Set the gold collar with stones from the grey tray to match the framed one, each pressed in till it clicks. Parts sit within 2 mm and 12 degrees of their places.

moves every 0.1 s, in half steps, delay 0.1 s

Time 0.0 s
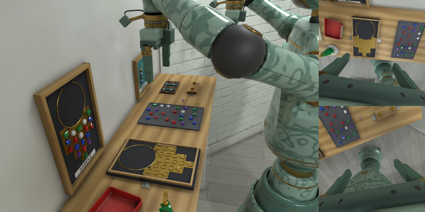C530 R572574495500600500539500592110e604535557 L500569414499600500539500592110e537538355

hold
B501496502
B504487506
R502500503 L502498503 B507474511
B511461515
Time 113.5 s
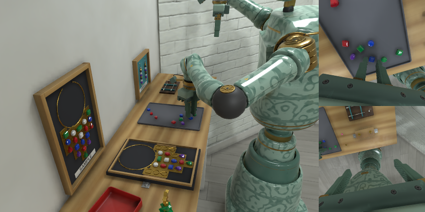C530 R567574540500600500524500597110e590535606 L531639468500600500576500566022e548586397

L502524499500504500500
L502518499
L500506500500500500485
hold
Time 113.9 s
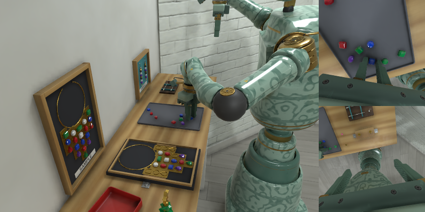C530 R567574540500600500524500597110e590535606 L531643468500600500577500564017e549588397

hold
hold
L502496499
L503486501
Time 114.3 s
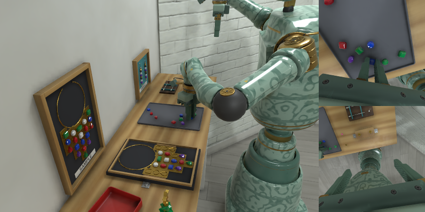C530 R567574540500600500524500597110e590535606 L531642468500600500576500564014e549588397

L501474497
L495466484500496500500
L489462464500490500500
L477466430499480498500
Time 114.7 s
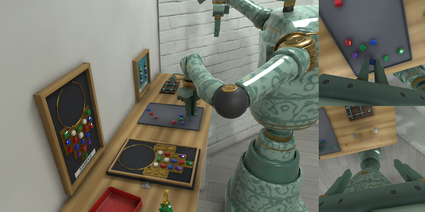C530 R567574540500600500524500597110e590535606 L530636464500600500574500567014e550584394

L467472400499470498500
L463484386500466500500
L463496386498468501500
L465500385498468501500
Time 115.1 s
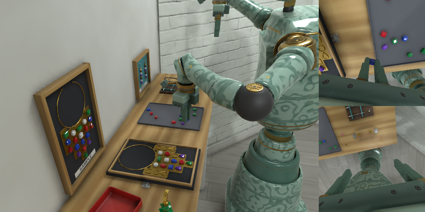C530 R568574539500600500524500597110e590535606 L522632440500600501556499583014e562578380

L464500388498468501500
L466504394498468501500
L469508406498472501500
L474512422498478501500
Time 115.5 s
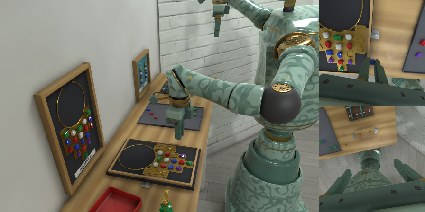C530 R567574539500600500524500597110e590535606 L514633417500600500535500594014e572576373

L481514441500482500500
L489516460500488500500
L494514475498494501500
L498508489
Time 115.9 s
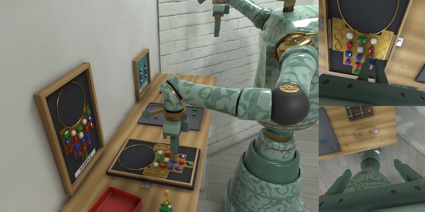C530 R567574539500600500524500597110e590535606 L510637407500600500526500597014e574575372

hold
hold
L500508500500498500500
L500516500
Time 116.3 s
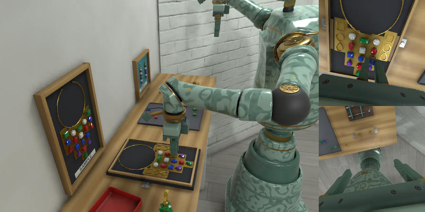C530 R568574540500600500524500597110e590535606 L510638407500600500525500597014e574576372

L500516500
L500510500
hold
L501504502500500500510
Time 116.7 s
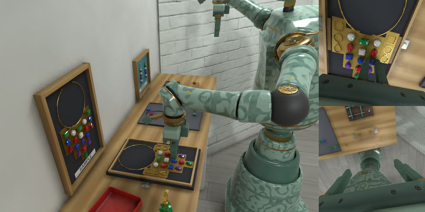C530 R568574540500600500524500597110e590535606 L510639407500600500525500597014e574576372

L501504502502500499506
hold
hold
hold
L500492500
